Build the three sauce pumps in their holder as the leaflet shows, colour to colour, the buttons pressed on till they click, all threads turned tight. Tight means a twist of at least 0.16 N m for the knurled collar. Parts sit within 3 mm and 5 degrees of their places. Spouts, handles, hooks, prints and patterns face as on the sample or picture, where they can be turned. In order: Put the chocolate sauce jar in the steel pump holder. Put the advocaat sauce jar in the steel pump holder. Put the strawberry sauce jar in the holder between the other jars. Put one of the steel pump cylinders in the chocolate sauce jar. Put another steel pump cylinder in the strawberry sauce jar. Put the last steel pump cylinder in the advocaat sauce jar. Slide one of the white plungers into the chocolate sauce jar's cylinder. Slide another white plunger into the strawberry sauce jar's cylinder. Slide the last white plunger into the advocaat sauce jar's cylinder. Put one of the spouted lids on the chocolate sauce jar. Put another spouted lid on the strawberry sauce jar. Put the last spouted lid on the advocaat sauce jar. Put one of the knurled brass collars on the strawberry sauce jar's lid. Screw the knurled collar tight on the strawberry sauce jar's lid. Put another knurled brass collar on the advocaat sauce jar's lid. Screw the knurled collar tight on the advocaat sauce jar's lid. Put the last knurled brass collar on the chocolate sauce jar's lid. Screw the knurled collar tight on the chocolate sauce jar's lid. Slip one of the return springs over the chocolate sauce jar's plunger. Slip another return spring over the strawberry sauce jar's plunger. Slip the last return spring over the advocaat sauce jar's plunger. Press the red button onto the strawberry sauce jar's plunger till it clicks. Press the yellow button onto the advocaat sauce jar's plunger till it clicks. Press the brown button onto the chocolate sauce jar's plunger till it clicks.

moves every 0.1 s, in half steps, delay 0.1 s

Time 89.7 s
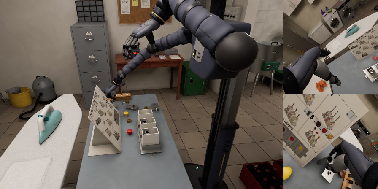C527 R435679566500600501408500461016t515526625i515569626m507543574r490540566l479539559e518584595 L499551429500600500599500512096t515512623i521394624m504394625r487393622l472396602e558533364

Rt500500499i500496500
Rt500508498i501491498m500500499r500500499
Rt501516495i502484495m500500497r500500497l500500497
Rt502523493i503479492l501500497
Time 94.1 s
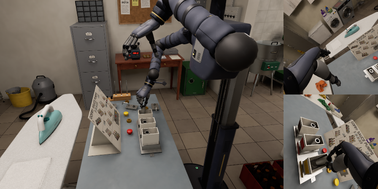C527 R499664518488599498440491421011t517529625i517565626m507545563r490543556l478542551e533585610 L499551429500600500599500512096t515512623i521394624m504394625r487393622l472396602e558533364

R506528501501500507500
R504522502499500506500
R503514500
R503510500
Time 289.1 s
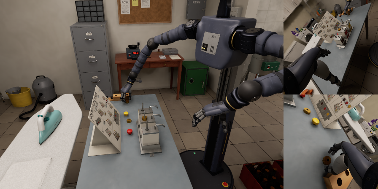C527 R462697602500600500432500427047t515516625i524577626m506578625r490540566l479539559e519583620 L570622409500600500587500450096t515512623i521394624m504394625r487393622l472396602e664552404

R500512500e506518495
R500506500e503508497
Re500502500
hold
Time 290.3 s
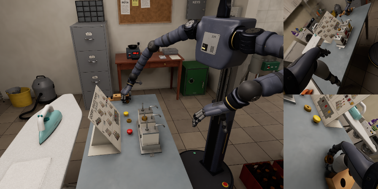C527 R462700602500600500432500427030t515524625i524568626m506569625r490540566l479539559e520587619 L570622409500600500587500450096t515512623i521394624m504394625r487393622l472396602e664552404

Rt500502500i499498500m500499500
Rt501513497i499494498m500496498r500500499l500500499
Rt502524492i498490496m500492496r500500497l500500497
Rt503531489i498485495m499487495l501500497
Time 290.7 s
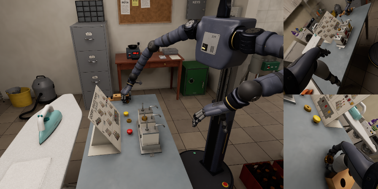C527 R462700602500600500432500427027t515525625i524566626m506568625r491540565l479539559e520587619 L570622409500600500587500450096t515512623i521394624m504394625r487393622l472396602e664552404

R500494500t503529490r500500497
R500486500i497484495m499486495r500500497l501501498e501486514
R500464500l501501498e502466532
R502440496m500487495r499500497l500500498e498440542
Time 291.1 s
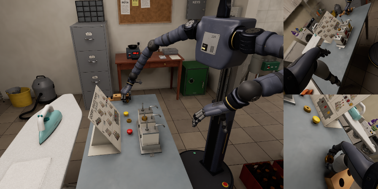C527 R462698602500600500432500427025t515526624i524565625m505567625r491540561l479540555e520585620 L570622409500600500587500450096t515512623i521394624m504394625r487393622l472396602e664552404

R501412492i498485495l500500498e499416552
R503392485500498497500r500501497l500500498e503404554
R506384472499486498500e508402545
R510386456500472500500r500501498l500501498e505414529
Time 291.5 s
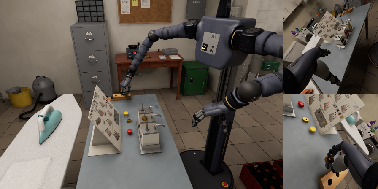C527 R462678599500600500433500426025t515526624i524565625m505567625r490540558l479540553e520569631 L570622409500600500587500450096t515512623i521394624m504394625r487393622l472396602e664552404

R513398436500458500500e498430510
R514412419500448497500e491454495
R519434402500442497500r500501499l500501499e485476481
R523454392502440499500e478498469
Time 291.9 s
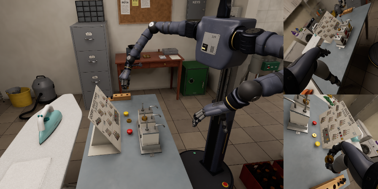C527 R465657584500600500461500408025t515526624i524565625m506567625r490541557l479541551e521554635 L570622409500600500587500450096t515512623i521394624m504394625r487393622l472396602e664552404

R526472386502438499500e472516459
R526482386500436500500r499502499e462524443
R531484388499436498500e458514429
R540478391499436498500
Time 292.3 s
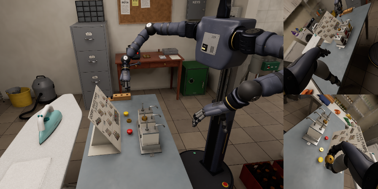C527 R471652560500600501507501400025t515526624i524565625m506567625r490543556l478542551e515555626 L570623409500600500587500450096t515512623i521394624m504394625r487393622l472396602e664552404

R552470396500436500500
R563466403500438500500
R568466406500440500500
R570474405500442500500
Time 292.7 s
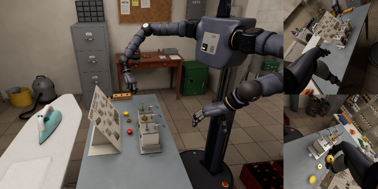C527 R483645538500600501552501415025t515526624i524565625m506567625r490543555l478542551e507554610 L570622409500600500587500450096t515512623i521394624m504394625r487393622l472396602e664552404

R567490405499448498500
R559508414499456498500
R539524443499470498500
R517528473500484500500
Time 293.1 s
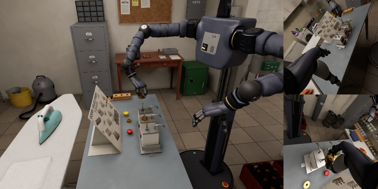C527 R496644518500600500580500440025t515526624i524565625m506567625r490543555l478542551e503555592 L570622408500600500587500450096t515512623i521394624m504394625r487393622l472396602e664552404

R506520495
hold
hold
hold
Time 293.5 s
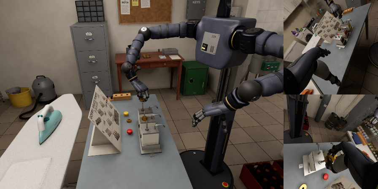C527 R497648517500600500582500443025t515526624i524565625m506567625r490543555l478542551e503558587 L570622409500600500587500450096t515512623i521394624m504394625r487393622l472396602e664552404

hold
hold
hold
hold
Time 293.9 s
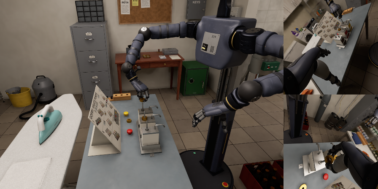C527 R498648516500600500582500443025t515526624i524565625m506567625r490543555l478542551e503558587 L570622408500600500587500450096t515512623i521394624m504394625r487393622l472396602e664552404

hold
R500504503
R501510504497500500500
R501514504
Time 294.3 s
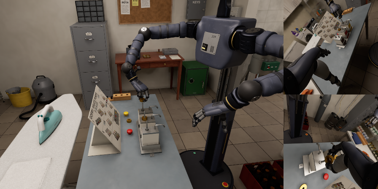C527 R498649517500600500582500443025t515526624i524565625m506567625r490543555l478542551e503558587 L570622409500600500587500450096t515512623i521394624m504394625r487393622l472396602e664552404

R501514504
R500512503
R500510500
R502510499
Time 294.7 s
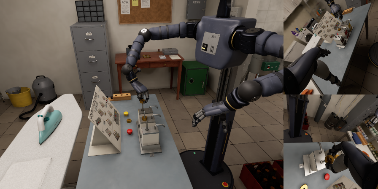C527 R498652517500600499582500443025t515526624i524565625m506567625r490543555l478542551e503560588 L570622409500600500587500450096t515512623i521394624m504394625r487393622l472396602e664552404

R502512499
R500516500
R500520500
R500526500
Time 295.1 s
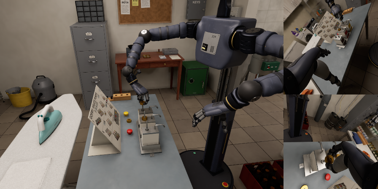C527 R498655517500600499582500443025t515526624i524565625m506567625r490543555l478542551e503562587 L570622409500600500587500450096t515512623i521394624m504394625r487393622l472396602e664552404

R500532500
R500530500
R502524499
R500516500
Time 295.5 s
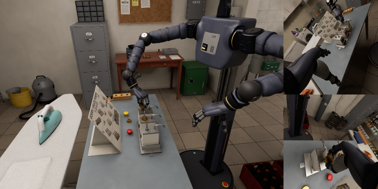C527 R498661517500600499582499443025t515526624i524565625m506567625r490543555l478542551e504567585 L570622409500600500587500450096t515512623i521394624m504394625r487393622l472396602e664552404

R501510502
R500506500
hold
R500502500t502528490
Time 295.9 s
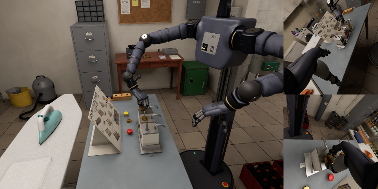C527 R498664517500600499582500443025t515526624i524565625m506567625r490543555l478542551e504569584 L570622409500600500587500450096t515512623i521394624m504394625r487393622l472396602e664552404

hold
hold
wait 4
R501498502
hold
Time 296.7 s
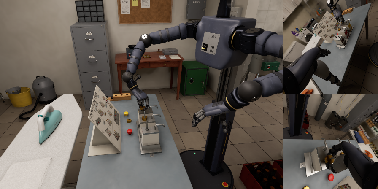C527 R498664517500600499582500443025t514526624i524565625m506567625r490543555l478542551e504569584 L570622409500600500587500450096t515512623i521394624m504394625r487393622l472396602e664552404

hold
R500500500
hold
R500502500
R502504499497500500500
R502504499
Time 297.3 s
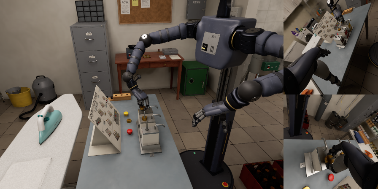C527 R498664517500600499582500443025t514526624i524565625m506567625r490543555l478542551e504569584 L570622409500600500587500450096t515512623i521394624m504394625r487393622l472396602e664552404

R500506500500500500500
R500506500
R500508500
hold
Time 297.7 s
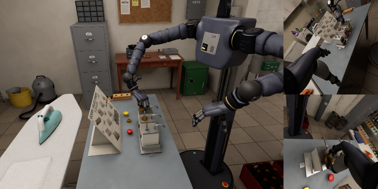C527 R498665517500600498582499443025t514526624i524565625m506567625r490543555l478542551e504570584 L570622409500600500587500450096t515512623i521394624m504394625r487393622l472396602e664552404

hold
hold
R500502500498518501500e497490513
R500502500497538503500
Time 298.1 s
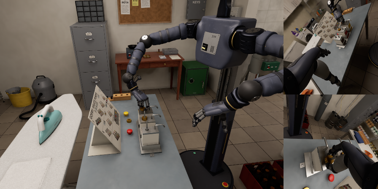C527 R498666517500600498582499443025t514526624i524565625m506567625r490543555l478542551e505570584 L570622409500600500587500450096t515512623i521394624m504394625r487393622l472396602e664552404

R500502500498560501500
R500502500500576500500
R500502500500572500500
R500502500498556501500
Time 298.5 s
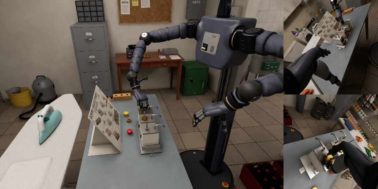C527 R498666517498600498552499415025t513526624i524565625m506567625r490543555l478542551e504566592 L570622409500600500587500450096t515512623i521394624m504394625r487393622l472396602e664552404

R500502500498532501500t505528490
hold
hold
hold
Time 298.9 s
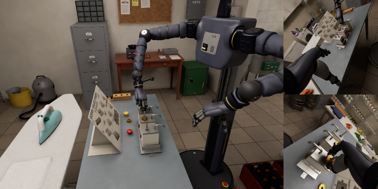C527 R498666517497600498528499404025t513526624i524565625m506567625r490543555l478542551e504562595 L570622409500600500587500450096t515512623i521394624m504394625r487393622l472396602e664552404

Rt502515496i499492498m500493497
Rt499500500i500499500m500499500
Rt500498500i500501500m500501500
Rt500498500i500503500m500503500
Rt500497500i500504500m500504500
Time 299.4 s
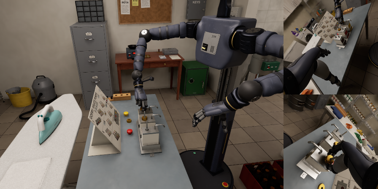C527 R498666517497600498528499404029t513524624i524566626m506569625r490543555l478542551e504562595 L570622409500600500587500450096t515512623i521394624m504394625r487393622l472396602e664552404

Rt501494500i500507500m500506500r500499502l500499501
Rt501496500m500504500r501496504l501498505
Rt501498500m500501500r500499505l500499504
Rt501500500r500499503l501498504
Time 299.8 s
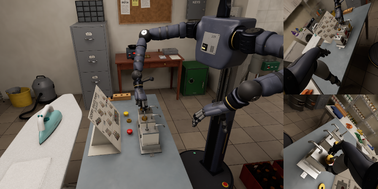C527 R498666517497600498528499404040t514519624i524573626m506575625r490541559l478540554e504562595 L570622409500600500587500450096t515512623i521394624m504394625r487393622l472396602e664552404

Rr500501504l501499504
Rm501500500r500500504l501499504
hold
Rr500500502
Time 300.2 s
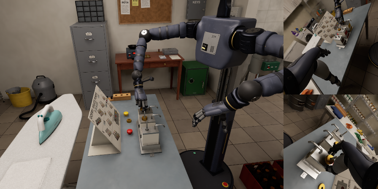C527 R498666517497600498528499404040t515519624i524574626m506574625r490541564l479539558e504562595 L570622409500600500587500450096t515512623i521394624m504394625r487393622l472396602e664552404

Rr500500502
hold
Rr500499501
Re505516516
Re509530524
Re510532525
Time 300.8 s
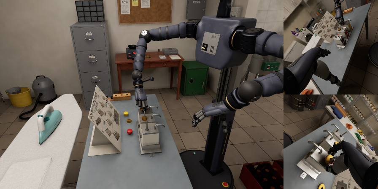C527 R498666517497600498528499404040t515519624i524574626m507574625r490540566l479539559e504564596 L570622408500600500587500450096t515512623i521394624m504394625r487393622l472396602e664552404

R500500500e512534524
Re514538524
Re517540525
Re520544525
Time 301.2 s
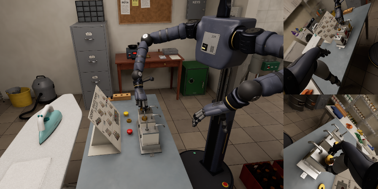C527 R498666517497600498528499404040t515519624i524574626m507574625r490540566l479539559e507571601 L570622409500600500587500450096t515512623i521394624m504394625r487393622l472396602e664552404

Re522546524
Re523546520
Re524546517
Re527548514
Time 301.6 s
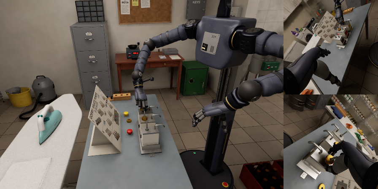C527 R498666517497600498528499404040t515519624i524574626m507574625r490540566l479539559e512581606 L570622409500600500587500450096t515512623i521394624m504394625r487393622l472396602e664552404

Re529550510
Re531550506
R500500500e534552504
Re534550501
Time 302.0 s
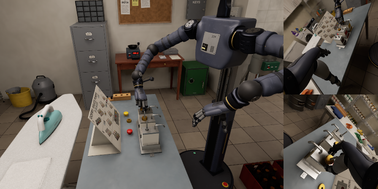C527 R498666517497600498528499404040t515519624i524574626m507574625r490540566l479539559e518591609 L570622409500600500587500450096t515512623i521394624m504394625r487393622l472396602e664552404

Re536550497
Re537550491
Re538550487
Re542552482
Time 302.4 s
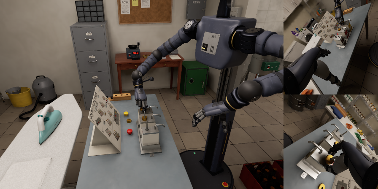C527 R498666517497600498528499404040t515519624i524574626m507574625r490540566l479539559e526602608 L570622409500600500587500450096t515512623i521394624m504394625r487393622l472396602e664552404

Re542548479
R500500500
Re509510492
hold
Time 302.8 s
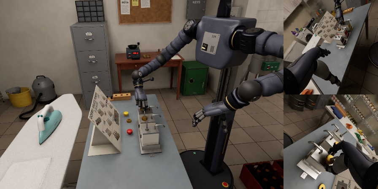C527 R498666517497600498528499404040t515519624i524574626m507574625r490540566l479539559e533611605 L570622409500600500587500450096t515512623i521394624m504394625r487393622l472396602e664552404

hold
R500498500502484499500
R500498500502464499500
R499498498503444500500
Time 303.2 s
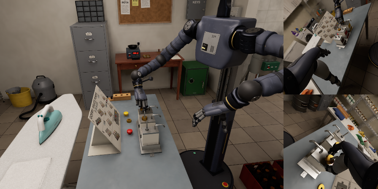C527 R498666517498600498536499407040t515519624i524574626m507574625r490540566l479539559e533611604 L570622409500600500587500450096t515512623i521394624m504394625r487393622l472396602e664552404

R499500498503430500500
R497498497502434499500
R497496500503450497500
R498496501503472497500
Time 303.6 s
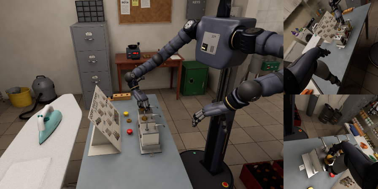C527 R498666517499600499574500433040t515519624i524574626m507574625r490540566l479539559e526607593 L570622409500600500587500450096t515512623i521394624m504394625r487393622l472396602e664552404

hold
hold
hold
Rt500504500i499495500m500496500
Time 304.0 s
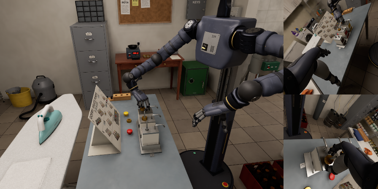C527 R498665517500600500579500439040t515519624i524574626m507574625r490540566l479539559e523605589 L570622409500600500587500450096t515512623i521394624m504394625r487393622l472396602e664552404

Rt500505500i499494500m500495500
Rt500505500i500494500m500495500
Rt500504500i500494500m500495500
Rt500499500i500499500m500499500
Rt501508498i499496498m499496498r500500499
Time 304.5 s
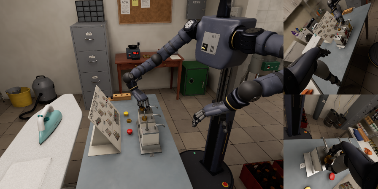C527 R498665517500600500579500439030t515524625i524568626m507569626r490540566l479539559e524606589 L570622409500600500587500450096t515512623i521394624m504394625r487393622l472396602e664552404

Rt502517495i499492497m499493497r500500497l500501498
Rt502523493i499489497m499490496l501500497
R500500500500502500500t502521494r500500497l501500497
R499500498500516500500t502521494i498489497m500489496r500500497l501501498
R497500500500534500500r500500497l500500498
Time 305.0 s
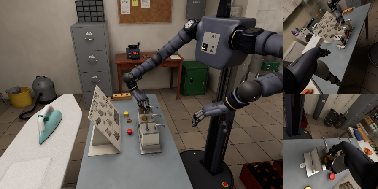C527 R498665517500600500579500439026t515526624i524566625m506568625r490540563l479539556e524606589 L570622409500600500587500450096t515512623i521394624m504394625r487393622l472396602e664552404

R498500501500554500500r500500497l500500498
R498500501500570500500
R500500503500578500500r500501497l500501498e542524559
R500500503500578500500
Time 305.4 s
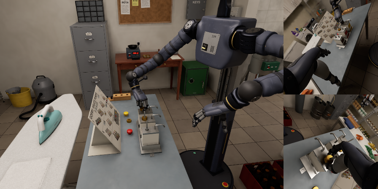C527 R497665517500600501551500414026t515526624i524566625m506568625r490540560l479539554e528609598 L570622409500600500587500450096t515512623i521394624m504394625r487393622l472396602e664552404

R500500500499566498500
R500500500499550498500t501521494r499501499l500501499
R500500500500528500500
hold
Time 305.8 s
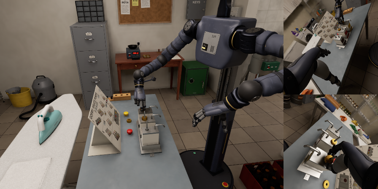C527 R498665517501600500504500400026t515526624i524566625m506568625r490541557l479540552e536613607 L570622409500600500587500450096t515512623i521394624m504394625r487393622l472396602e664552404

R500500500500502500500r500501499l500501499
hold
hold
R500500500500498500500t501516496i499492498m500492498
R500500500500496500500t500505499i500497499m500497499
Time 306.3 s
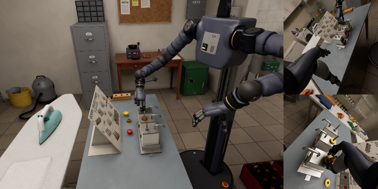C527 R498666517501600500500500400026t515526624i524566625m506568625r490542556l478542551e537613607 L570622409500600500587500450096t515512623i521394624m504394625r487393622l472396602e664552404

R500500500500492500500t500499500i500501500m500501500
R500500500500486500500t500498500i500502500m500502500
R500500500500470500500t500497500i500503500m500503500
R500500500500452500500t499497500i500504500m500504500
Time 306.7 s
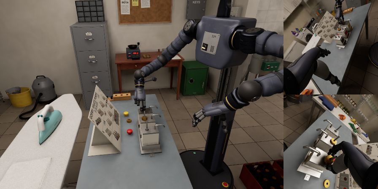C527 R498665517500600500506500400030t515524624i524568625m506569625r490542556l478542551e536612607 L570622409500600500587500450096t515512623i521394624m504394625r487393622l472396602e664552404

R499500498500430500500m500503500
R499500498500414500500t500498500i500503500r500498503l501498502
R499500498500418500500r500498506l500499502
R500498500500434500500l500498505
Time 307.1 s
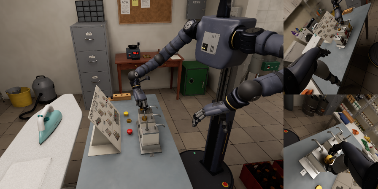C527 R497666517500600500552500415037t515521624i524572625m506573625r490542557l478541551e528608598 L570622409500600500587500450096t515512623i521394624m504394625r487393622l472396602e664552404

R500498500500462500500t500499500i500501500
Rm500501500r500500502
Rr500500502l501500502
R500500503r500500502
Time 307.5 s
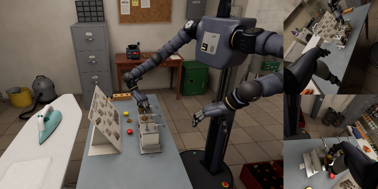C527 R497665516500600500576500435039t515520624i524573625m506573625r490540562l478539556e524605590 L570622408500600500587500450096t515512623i521394624m504394625r487393622l472396602e664552404

Rr500500502l501500502
Rr500500502l500500502
hold
R500502500
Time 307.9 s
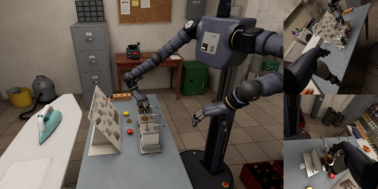C527 R497665517500600500576500435039t515520624i524574625m506574625r490540565l479539558e524605590 L570622409500600500587500450096t515512623i521394624m504394625r487393622l472396602e664552404

hold
hold
hold
Rt500504500i500496500m500495500
hold
